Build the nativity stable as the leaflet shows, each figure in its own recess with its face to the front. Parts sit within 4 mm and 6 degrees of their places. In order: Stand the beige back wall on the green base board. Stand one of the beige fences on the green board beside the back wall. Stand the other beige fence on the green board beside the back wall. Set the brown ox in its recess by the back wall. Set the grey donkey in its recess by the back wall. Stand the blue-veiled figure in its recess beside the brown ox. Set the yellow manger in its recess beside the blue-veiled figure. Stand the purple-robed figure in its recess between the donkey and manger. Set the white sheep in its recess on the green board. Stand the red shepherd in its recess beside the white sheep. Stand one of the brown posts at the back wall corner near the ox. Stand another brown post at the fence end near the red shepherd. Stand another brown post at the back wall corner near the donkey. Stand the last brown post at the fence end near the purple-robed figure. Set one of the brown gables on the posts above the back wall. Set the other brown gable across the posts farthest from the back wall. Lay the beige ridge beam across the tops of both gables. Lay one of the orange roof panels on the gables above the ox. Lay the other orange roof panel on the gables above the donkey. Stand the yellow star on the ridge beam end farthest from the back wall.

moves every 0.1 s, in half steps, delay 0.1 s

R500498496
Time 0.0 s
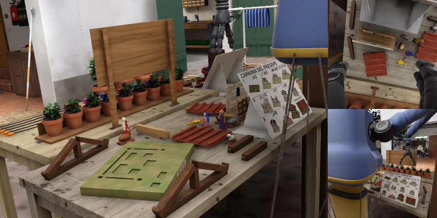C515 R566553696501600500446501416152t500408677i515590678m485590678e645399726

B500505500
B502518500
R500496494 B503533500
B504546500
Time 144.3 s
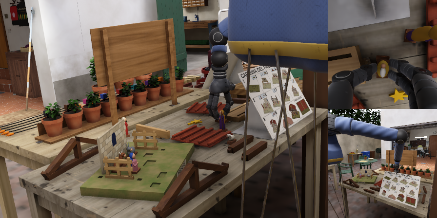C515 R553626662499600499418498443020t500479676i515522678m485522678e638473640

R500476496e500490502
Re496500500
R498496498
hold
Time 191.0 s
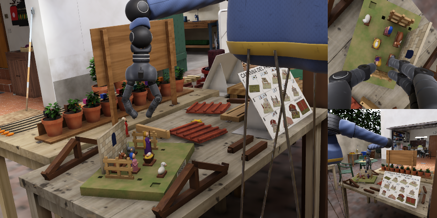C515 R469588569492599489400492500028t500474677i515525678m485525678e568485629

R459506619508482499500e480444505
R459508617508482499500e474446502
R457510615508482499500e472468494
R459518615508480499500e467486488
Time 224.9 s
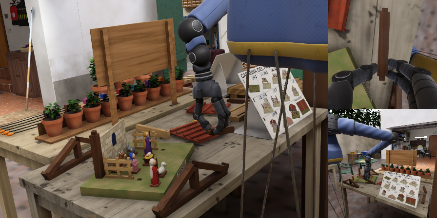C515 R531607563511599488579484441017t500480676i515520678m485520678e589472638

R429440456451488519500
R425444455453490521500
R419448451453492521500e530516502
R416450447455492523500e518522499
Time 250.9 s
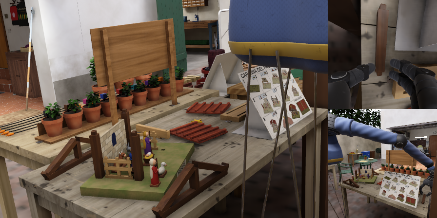C515 R628628721489597481434478428033t500472676i515527678m485527678e640483638

R498514494
hold
Rt500499501
hold
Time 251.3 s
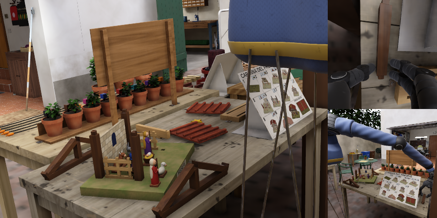C515 R627632721489598481434479428032t500472676i515527678m485527678e637488637

Rt500502501i500496500m500496500
Rt500504500i500495500m500495500
Rt500504500
Rt500505500i500495500m500495500
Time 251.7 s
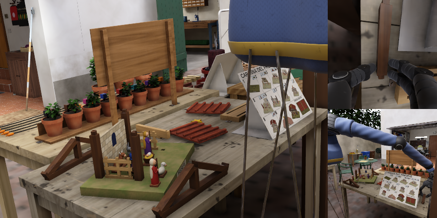C515 R627632721489598481434479428025t500475676i515523678m485523678e637488637

Rt500504500i500495500m500495500
Rt500499500i500499500m500495500
Rt500510496i500492497m500492497
Rt500522490i500484493m500484493
R502494494t500531485i500477490m500478490
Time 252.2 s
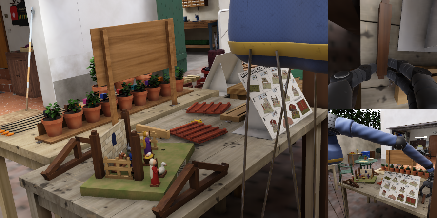C515 R627632721489598481434479428020t500477676i515520678m485519678e637488637

R502484494
R502474494
R502466494
R501464492
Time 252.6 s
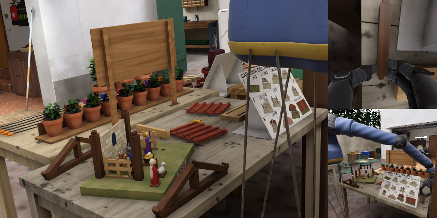C515 R627628721489598481434479428018t500478676i515519677m485519677e640484637

R501474492
hold
hold
hold
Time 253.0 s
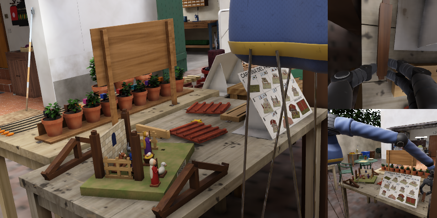C515 R627625721489598481434479428018t500478676i515519677m485519677e642481638

R482478501500498504500
R462458508503498510500
R433446516503496516500
R413444516505494522500
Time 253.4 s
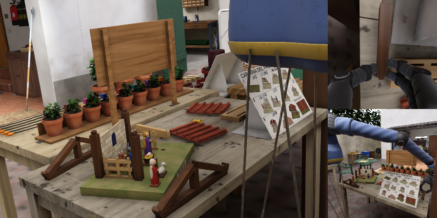C515 R622621723485597482436476427018t500478676i515519677m485519677e643479638

R388446511506492526500
R386450501506494524500
R379456490506494524500
R379458482508494524500
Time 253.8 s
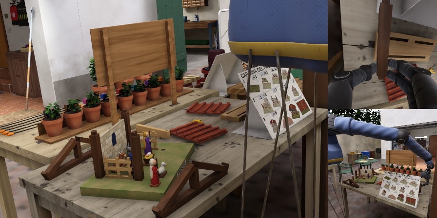C515 R598611726470594485445469423018t500478676i515519677m485519677e644474639

R380460474508494524500e512494497
R378462468507494522500
R379464462507494522500
R379466458507496522500
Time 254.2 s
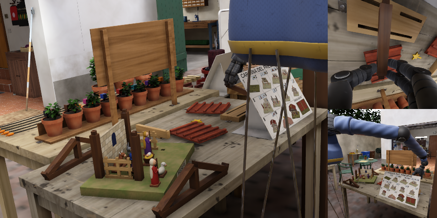C515 R572603721456589488454466418018t500478676i515519677m485519677e649470638

R385466453507496522500
R384466447509496521500
R388466441510496523500e514512495
R390464435510496523500
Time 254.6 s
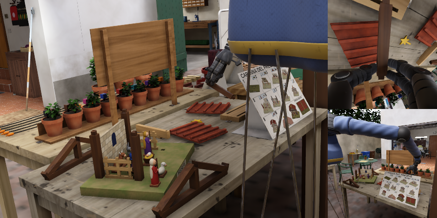C515 R544596710443582492462465414018t500478676i515519677m485519677e655471637

R395462430510494523500
R399464422510494523500
R404466416511496523500
R408466410512496525500e517522491
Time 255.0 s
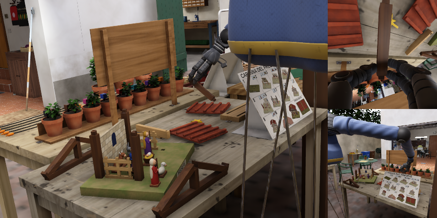C515 R525590697433574494470466411018t500478676i515519677m485519677e658473636

R416466403512496525500e517518491
R421464399511496523500
R427464392513498523500
R433466386513498523500
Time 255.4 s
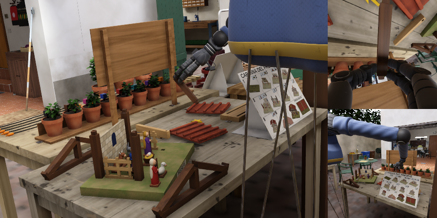C515 R507582677422562498478470407018t500478676i515519677m485519677e661476634

R441468384511498523500e513526489
R444466381511498523500e505524492
R452470377511498521500e503526492
R458470374511498521500e503530492
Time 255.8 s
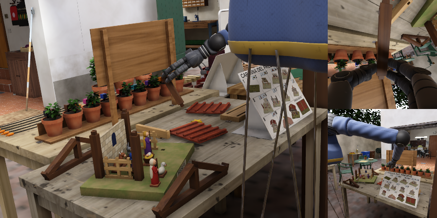C515 R494575654413550503483476404018t500478676i515519677m485519677e664480632

R464472374513498519500
R468472372513498519500
R472472370513500521500
R478476369511500521500
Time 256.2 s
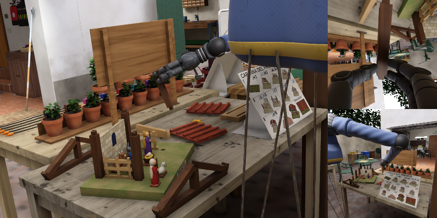C515 R486570628407538506487483402018t500478676i515519677m485519677e664487630

R486478367513500521500e487556485
R494480366515500521500e485560483
R506488367515502523500e486572475
R516498371515502523500e488584467
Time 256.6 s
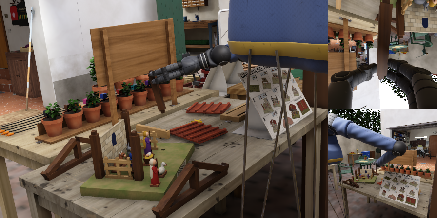C515 R484565601403523509489491401018t500478676i515519677m485519677e661498628

R525516388515502523500e491586460
R526536410513502519500e493584458
R522566440511502513500e489576461
R514586463507502510500e484568465
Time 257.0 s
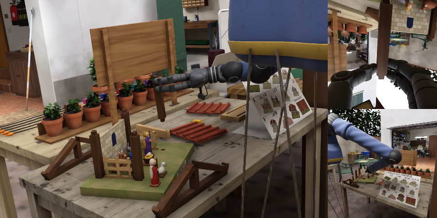C515 R488569580401509512488499401018t500478676i515519677m485519677e659515620

R507590482e484554471
R503580490502500502500e487542477
R502560494e489530483
R502542496e491520489
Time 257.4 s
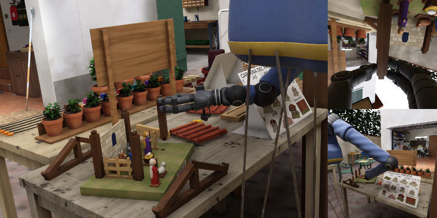C515 R490588577401505512488501401018t500478676i515519677m485519677e655528613

R500520498e496508494
Re500502498
R500498498
hold
hold
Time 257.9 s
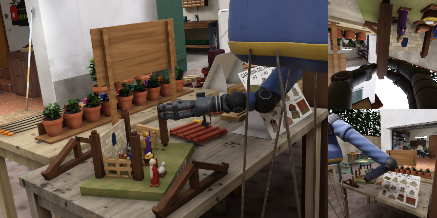C515 R490591577401505512488501401018t500478676i515519677m485519677e654530613

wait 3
R500498498
Ri500479492
hold
hold
R498498496500500502500
R496500496
R494504494
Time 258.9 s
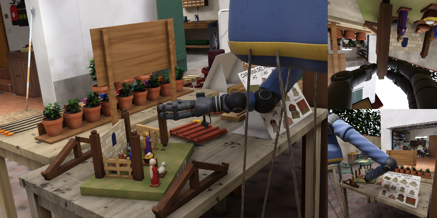C515 R489591577401505512488501401018t500478676i515519677m485519677e654530612

R494504494
R496502494498500500500
R496502494498500502500
R494502494
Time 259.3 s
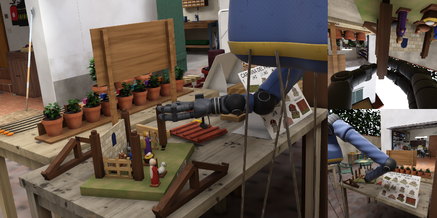C515 R488592576401505512488500401018t500478676i515519677m485519677e653531612

R494502494
R496502496
R500504496
R500506496
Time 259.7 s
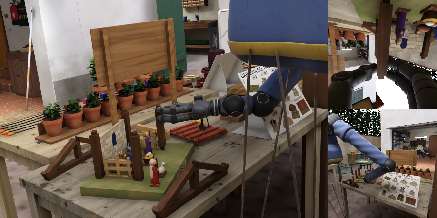C515 R487594576401504512488499401018t500478676i515519677m485519677e652533611

R500506498
R500506498
R502508498
R500508498
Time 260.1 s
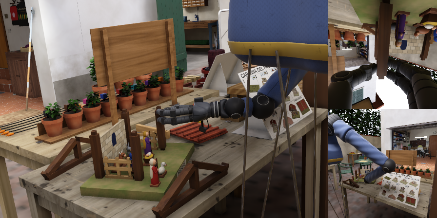C515 R487596576401504512488499401018t500478676i515519677m485519677e652534610

R500508498
R500508496
R500508496
hold
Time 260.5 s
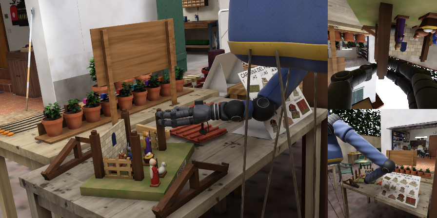C515 R487598576401504512488499401018t500478676i515519677m485519677e651535610

hold
Rt500523490i500484494m500484493
Rt500508497i500495498m500494498
Rt500499500i500501500m500501500
Rt500498500i500502500m500502500
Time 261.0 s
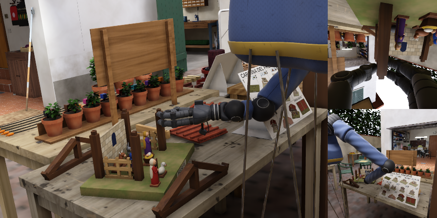C515 R487598576401504512488499401019t500478676i515520677m485520677e651535610

Rt500497500i500503500m500503500
Rt500496500i500503500m500504500
Rt500494500i500506500m500507500
Ri500506501
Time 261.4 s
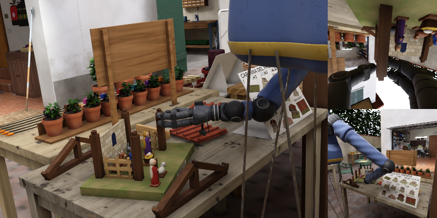C515 R487598576401504512488499401027t500473676i515523677m485524677e651535610

Rt500498501
Rt500499501
R502494498
R510478497m500501501e509482509
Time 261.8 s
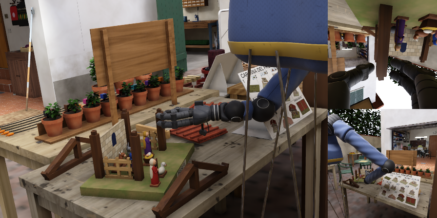C515 R487598576401504512488499401036t500470677i515528678m485528677e651535610

R514458497500500498500e517470517
R498444496503498492500e514460525
R472440496507496486500e498456534
R438448498513492477500e469448544
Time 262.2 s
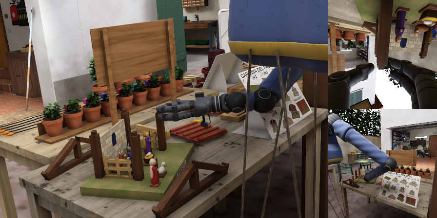C515 R487588575401509512489502401037t500469677i515528678m485529678e652528614

R416460499516488469500e449446549
R410468500518484463500e451452541
R420476499517482459500e454458535
R428478499517480459500e439446542
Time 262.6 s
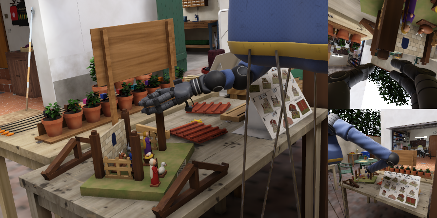C515 R471583576404528506499515401037t500469677i515528678m485529678e644521621

R428482499519478459500
R424486501517476459500
R416490499517474457500
R410492500517474457500
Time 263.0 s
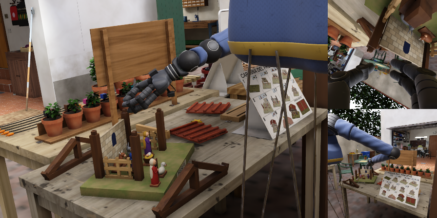C515 R454581576417556496522527406037t500469677i515528678m485529678e620506631

R402492498515470455500e323408523
R402496498513468455500e316420504
R408500500513468457500e327444483
R418504497511468457500e332456467
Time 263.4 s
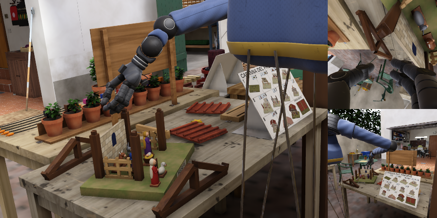C515 R437582577435576489546527416037t500469677i515528678m485529678e593494634

R424508497509470459500
R428516497508470463500
R432524496506470466500
R432528496504474470500
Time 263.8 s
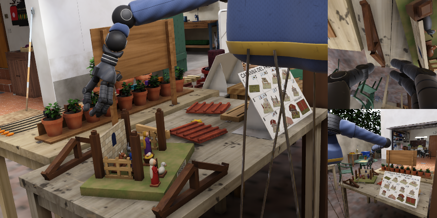C515 R422585577461590482570516430037t500469677i515528678m485529678e560485626

R432532496502478476500
R436538498503480478500
R438538498503482482500
R442538496503486486500
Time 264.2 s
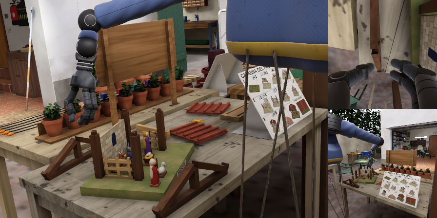C515 R406594577483596477583502445037t500469677i515528678m485529678e526480604

R456538497503490490500
R472536496504494494500
R488526499502496498500
R496512498
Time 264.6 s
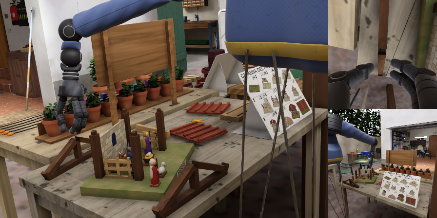C515 R400601577489597477586497449037t500469677i515528678m485529678e513481591

hold
hold
hold
hold
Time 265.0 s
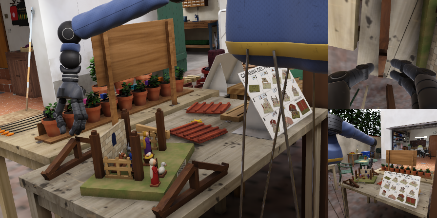C515 R399602577489597477586498450037t500469677i515528678m485529678e512482589

hold
R502498496
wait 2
R502516496
R502536494500500498500
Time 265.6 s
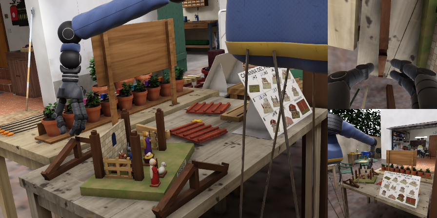C515 R399602577489597477586498450037t500469677i515528678m485529678e512482589

R501548492
R500546494500500500500
R502540496
R502528498
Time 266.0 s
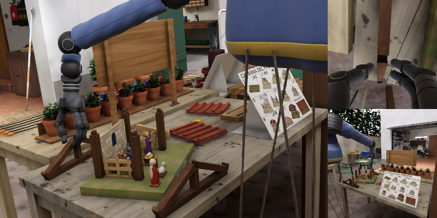C515 R399613576490597476586496450037t500469677i515528678m485529678e509487584

R502512498
hold
hold
hold
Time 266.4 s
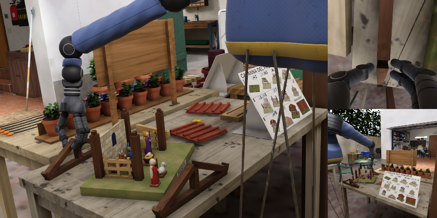C515 R399616576490597476586497450037t500469677i515528678m485529678e509490582

R502498496t500506500i500495500m500494500
hold
Rt500506500i500495500m500494500
Rt500506500i500495500m500494500
Rt500506500i500495500m500494500
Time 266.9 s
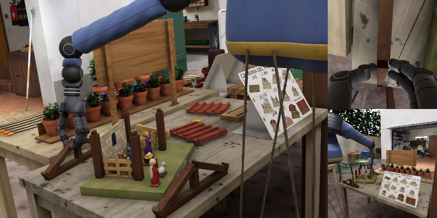C515 R399616576490597476586497450025t500476677i515523678m485523678e509490582

Rt500502500i500495500m500494500
Rt500502499i500499499m500498499
Rt500514495i500491497m500490496
Rt500526488i500483493m500482492
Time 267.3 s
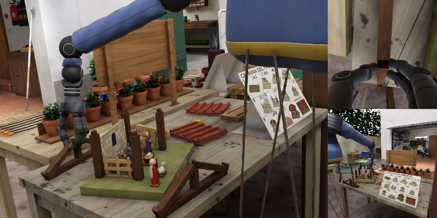C515 R399616576490597476586497450021t500477677i515520678m485520679e509490582

Rt500533483i500476490m500475489
R502490498t500531484
R502480498m500475489
R502470498
